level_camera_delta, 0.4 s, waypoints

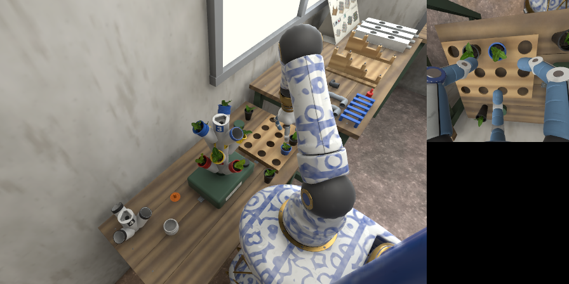R 303 792 712, 17 98 2, -96 17 -23, 66, tips 0 -41 146, 35 21 146, -35 20 147. Base. Camera 980, -2 77 64, 100 3 0

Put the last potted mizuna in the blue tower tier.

R515580507501510505501t500501500i500500500m501500500 B500500500
